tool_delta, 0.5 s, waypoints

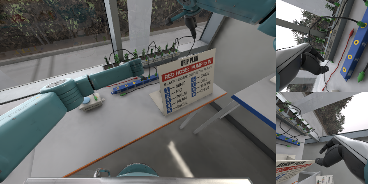R 260 178 507, 55 84 3, 16 -13 98, 11, tips 15 28 125, 16 65 125, 7 43 74. L -119 413 478, -52 85 8, 18 20 -96, 10, tips 15 -29 125, 15 -64 125, 6 -43 74. Base. Head 0 50. Camera 553, 0 77 64, 100 0 0

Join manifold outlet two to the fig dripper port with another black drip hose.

R502499498500500500501t500499500i500500500m500500500 L499499501500500500501t500500500i500500500m500500500 B503481505
